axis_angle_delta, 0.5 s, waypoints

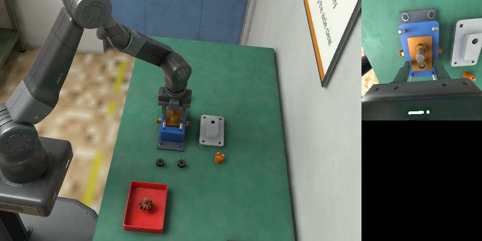R 499 277 88, 0 0 -100, 100 6 0, 56. Base. Camera 591 -696 1175, -4 66 -75, 99 14 6

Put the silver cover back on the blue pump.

position: 2.5 0.4 5.2; rotation: 0.41 0.26 -0.87 0.4
base: 0.0 0.0 0.0
